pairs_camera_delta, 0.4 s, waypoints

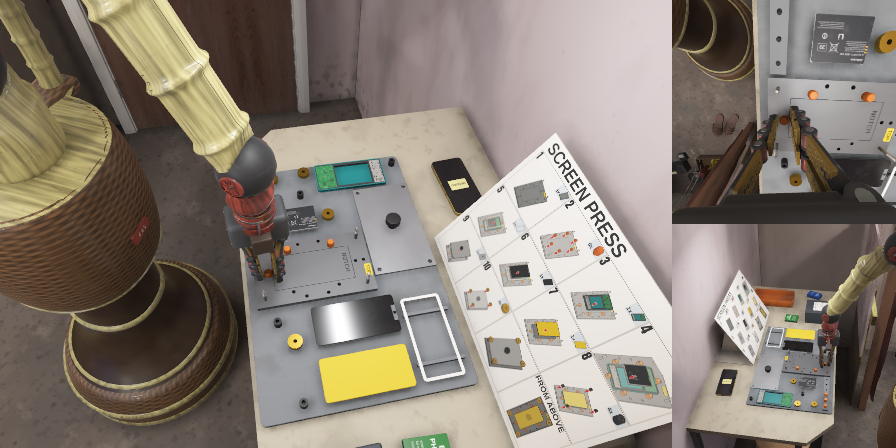R -125 82 844, -2 57 82, 96 -22 17, 20. Base. Camera 779, 2 -58 -82

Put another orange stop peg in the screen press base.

position x=+0 y=-13 z=-16 rotation rx=+0.0 ry=+0.2 rz=+0.5 grip=+4 | base forward=+0 left=+0 turn_left=+0.0
